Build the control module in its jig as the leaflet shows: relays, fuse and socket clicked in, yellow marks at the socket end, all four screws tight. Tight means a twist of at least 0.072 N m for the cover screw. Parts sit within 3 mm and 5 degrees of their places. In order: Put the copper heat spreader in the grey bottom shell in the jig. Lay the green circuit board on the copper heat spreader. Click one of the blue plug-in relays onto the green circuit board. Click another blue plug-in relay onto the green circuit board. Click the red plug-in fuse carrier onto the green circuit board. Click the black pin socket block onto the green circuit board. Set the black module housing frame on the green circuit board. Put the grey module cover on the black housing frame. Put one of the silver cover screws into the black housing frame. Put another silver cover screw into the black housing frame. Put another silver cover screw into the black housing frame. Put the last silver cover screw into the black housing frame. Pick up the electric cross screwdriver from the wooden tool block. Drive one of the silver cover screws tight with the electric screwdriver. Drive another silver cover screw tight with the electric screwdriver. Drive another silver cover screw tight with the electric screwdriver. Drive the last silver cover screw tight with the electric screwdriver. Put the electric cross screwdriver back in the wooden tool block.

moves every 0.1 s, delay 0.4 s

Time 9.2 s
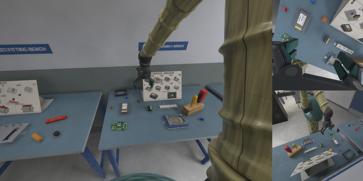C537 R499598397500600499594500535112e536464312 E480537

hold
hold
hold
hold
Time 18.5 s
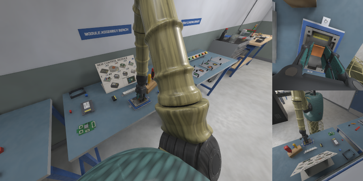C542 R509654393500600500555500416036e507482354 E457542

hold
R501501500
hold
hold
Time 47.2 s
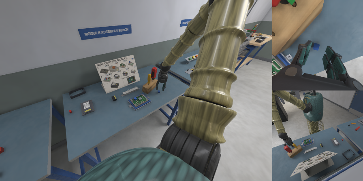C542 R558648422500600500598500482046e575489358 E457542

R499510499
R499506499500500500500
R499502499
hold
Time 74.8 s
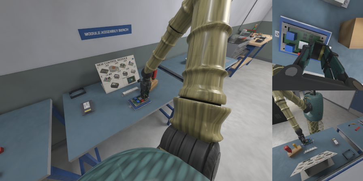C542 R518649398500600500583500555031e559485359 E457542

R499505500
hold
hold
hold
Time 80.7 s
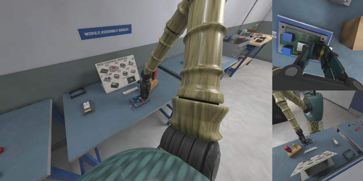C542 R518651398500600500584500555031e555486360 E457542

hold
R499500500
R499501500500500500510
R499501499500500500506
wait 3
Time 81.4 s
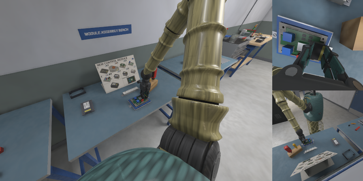C542 R517652398501600500584500555031e555486361 E457542

R500500500
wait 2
R500487499e510494492
R499475499e516488485
R493471500500502500500e511487484
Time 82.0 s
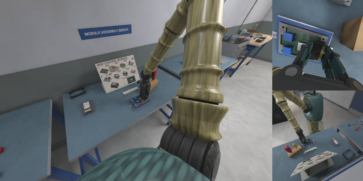C542 R517652398500600500584500555037e555486361 E457542

R482475502500504499540e499489488
R466486505500508499540e478494498
R453496506500512500540
R446502506500514500540
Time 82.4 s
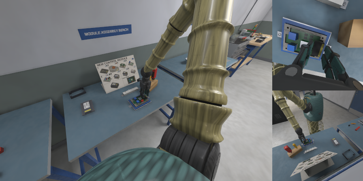C542 R517645398500600500584500554037e558483357 E457542

R445503506500514501527
R445503506500514501500
R445503507500514501500
R444504507500514501500e457510506
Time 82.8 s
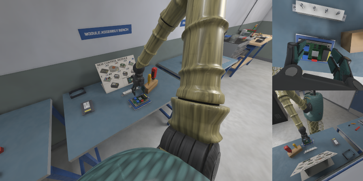C542 R501640400501600500591499542084e549480356 E457542

R444504506500514501500e458511505
R445503506500514501500e457511502
R445503506500514501500e457512500
R445503506500514501500e458513499
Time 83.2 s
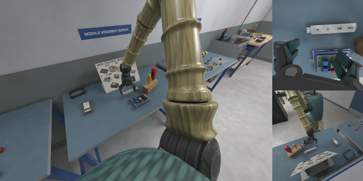C542 R473642404501600500598499518106e522483359 E457542

R445503507501513501500e459514498
R445503507501513501500
R446504507500514501500
R446503507500514501500
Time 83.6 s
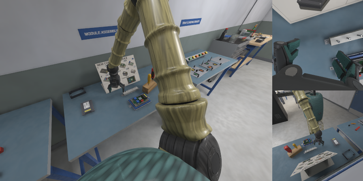C542 R452643406501600499600499499106e506487360 E457542

R446503507501514501500
R446503507501514501500
R446504507500514501500e464524496
R446504507500514501500e465526495
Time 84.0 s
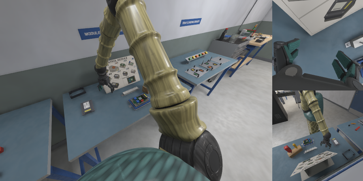C542 R428645409501600499597499478106e487494358 E457542

R446504507501513500500e464527493
R446503507501513500500e465529492
R446502507501514501500
R446503507501514501500
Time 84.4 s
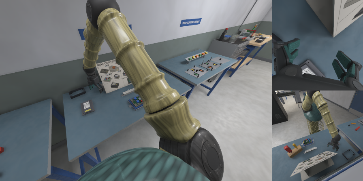C542 R400647413501600499589499454106e466507354 E457542

R447504507501513501500
R450504506500513501500
R455503506500512501500
R463502506501509501500
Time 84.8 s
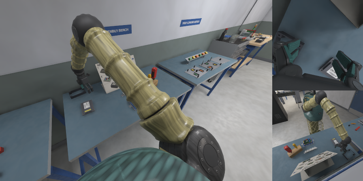C542 R379648415501600499579499439106e454518352 E457542

R472502504501507501500
R484501503501504501500
R492500501501502501500
R497499501
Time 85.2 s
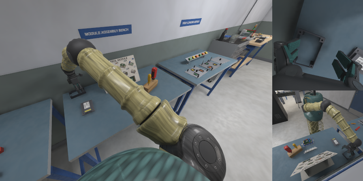C542 R358649418501600499566498425106e441536349 E457542

hold
R500500500
R501500500
hold
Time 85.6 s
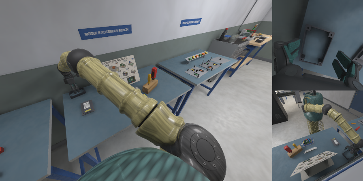C542 R351650418500600499561499421106e437546348 E457542

hold
R498509501
R497519501
R498522501
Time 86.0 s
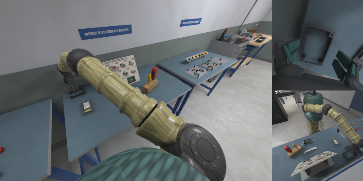C542 R351650419500600500562500421106e437546348 E457542

R499518501
R500513500
R500510499
hold
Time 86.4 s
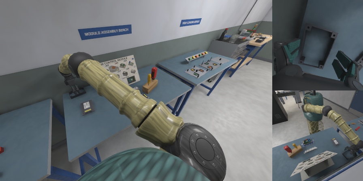C542 R350655419500600499562500421106e436550348 E457542

hold
R500499499500500500479
hold
hold
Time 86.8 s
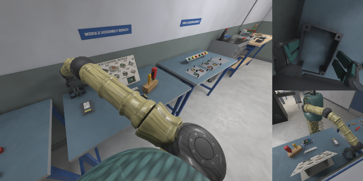C542 R350661419500600500562500421106e435555349 E457542

hold
hold
hold
R501490500
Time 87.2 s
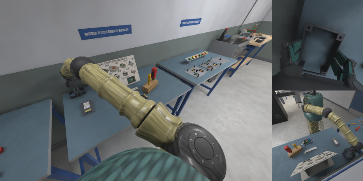C542 R350661419500600500562500421094e435555349 E457542

R504479498500498499500
R513478494500492500500
R522486490500486500500
R527490489500483500500e517459502
R529491487500482499500e518461502
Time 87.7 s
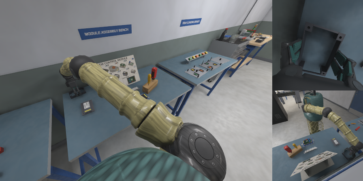C542 R350658419500600500562500422093e436553349 E457542

R530490486500482499500e519463502
R530490486500482499500
R530491487500482499500
R531491488499482499500
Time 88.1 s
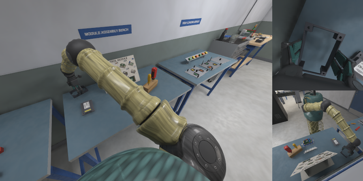C542 R362652414500600500580500440093e442532348 E457542

R532491488499482499500
R531491487499482500500
R530491487500482500500
R530491488500482499500
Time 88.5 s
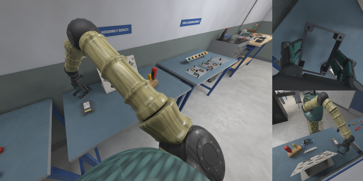C542 R374648409500600501592500461093e449520349 E457542

R530491488500482499500
R531492488500482499500e528480506
R532493489499482499500
R532494491499482500500
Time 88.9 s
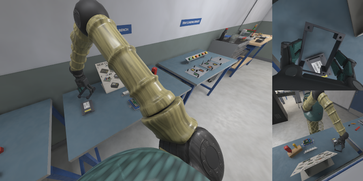C542 R387644403500600501599500489093e460508350 E457542

R532496493500482500500
R532497495500482499500
R533499496500482499500
R534500497500482499500
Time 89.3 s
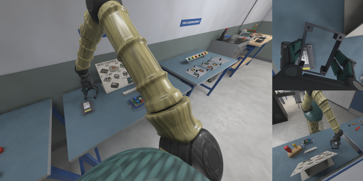C542 R403641398500600500598500521093e476497354 E457542

R534500498500482500500
R534500498500482500500
R534500498500482499500
R534500498500482499500e533497510
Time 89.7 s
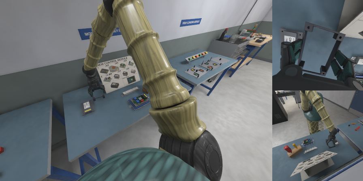C542 R416640396500600501590500544093e485493356 E457542

R534500498500483499500
R534500498500483500500
R533500497500482500500
R534501497500482499500
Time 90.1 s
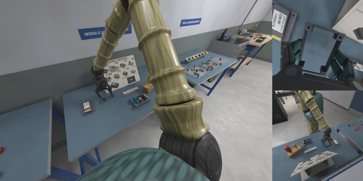C542 R431641395500600501573500568093e499490360 E457542

R534500498500482499500
R534500498500482499500
R534500498500482500500e538502505
R534500497500482500500e539503504
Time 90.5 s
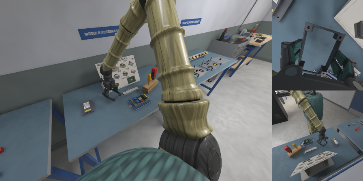C542 R449641394500600500549500587093e517489364 E457542

R534500498500482499500e537503502
R533500498500482499500e537504502
R533500497500482499500e538504501
R534500498501482499500e538504499
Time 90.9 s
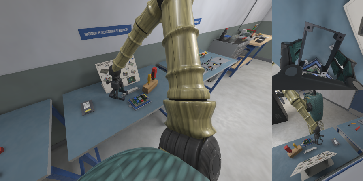C542 R464641393499600500522500598093e534489366 E457542

R534501497500482500500e539505497
R534500497500482500500e540506496
R534500498500482499500e539507495
R534500498500482499500e538507494
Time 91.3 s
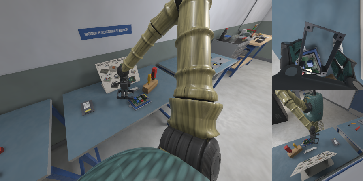C542 R479642393500600501493499600093e552491366 E457542

R532500498500483499500e537507492
R529500498501485499500e533507492
R524502498501487499500e525506493
R517503499500490499500
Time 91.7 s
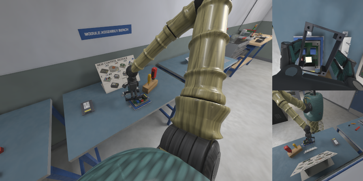C542 R494642392499600500465500594093e571495364 E457542

R509506499500495499500
R504507499
R501506499
R500504499500500500500
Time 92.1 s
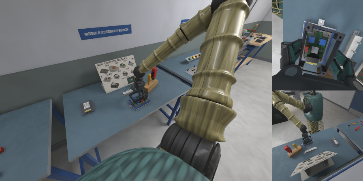C542 R504642391499600500448499585093e581497362 E457542

R500502500
R500501500
hold
R498499499
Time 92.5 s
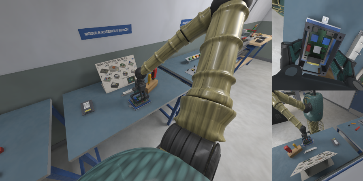C542 R506645391500600500446500584093e582498362 E457542

hold
hold
R500500500
hold
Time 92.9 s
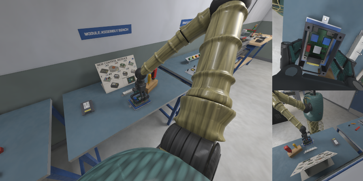C542 R506646391500600500446500584093e581498363 E457542

hold
R500499499
R500502499
R500506499500499499500
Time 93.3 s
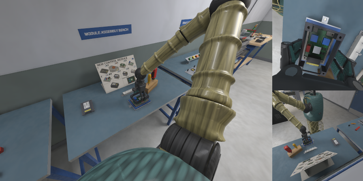C542 R506646391500600500446500584093e581498363 E457542

R500510500500499498500
R499512500e493507509
R500512499e497508508
R501509500e497505505
R500505500e498503503
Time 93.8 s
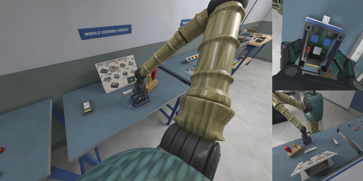C542 R506648391501600500445500584093e580499364 E457542

Re497501502
R500500500
R500500500500500500500
hold
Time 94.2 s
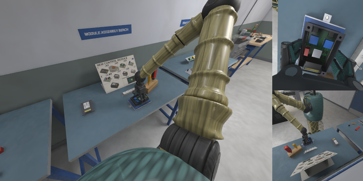C542 R506653391501600500445500583093e578501367 E457542

hold
R500500500500500500511
hold
hold
hold
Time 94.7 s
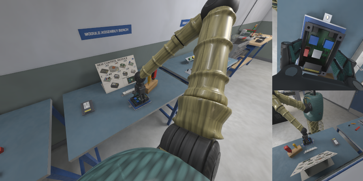C542 R506653391501600500445501583093e578502367 E457542

hold
hold
R500488499
R498476499
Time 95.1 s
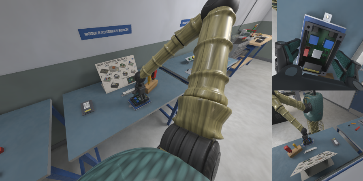C542 R506653391501600500445501583104e578502367 E457542

R495470498
R490472497500502500474e504488488
R480481497500508500500e489490496
R469492496500514500500e470490504
R461500494500518500500e457491509
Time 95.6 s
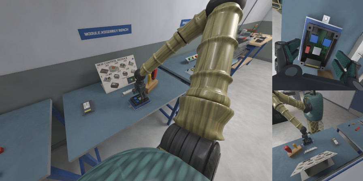C542 R505647391501600500445501583104e579499364 E457542

R456502493500519500500
R455503493500518501500
R455504492500518501500
R455504493500519501500
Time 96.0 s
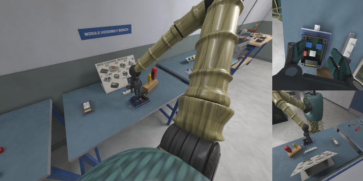C542 R495640389501600500459500591078e574494362 E457542

R453503493500519501500e451498503
R453503492500518501500
R454503493500518501500
R454503493500519501500
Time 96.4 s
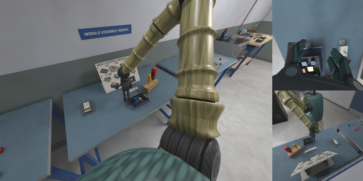C542 R475641386502600500486500599078e549490365 E457542

R454503493500519502500
R455504493500518502500
R455504493500518501500e458505493
R455504493500519501500
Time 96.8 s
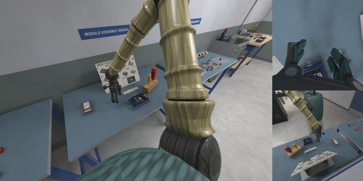C542 R455643383502600500515500599078e526489365 E457542

R456503494500519501500
R455502494500518501500
R455503493500518501500
R455504493500519501500
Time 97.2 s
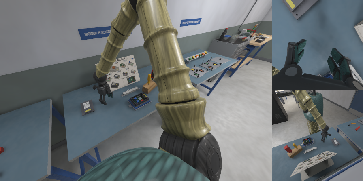C542 R435645380501600500543500590078e505490362 E457542

R456504493500518500500e463510487
R459503493501516500500e467510488
R464503494501515501500e471509488
R471502495500512501500e477507489
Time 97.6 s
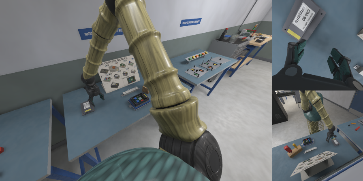C542 R415647377500600500567500574078e487492356 E457542

R479502497500509501500
R487500498500505501500
R493500498500502501500
hold
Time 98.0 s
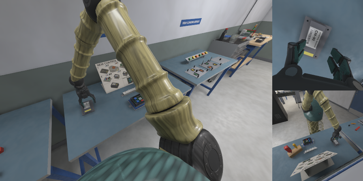C542 R397648374501600500584499554078e469498349 E457542

hold
R500500500
hold
hold
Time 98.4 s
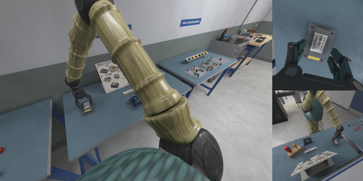C542 R393649374500600500587500550078e466499348 E457542

R501500500
hold
R501500501500501500500
R501500501
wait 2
R499508500
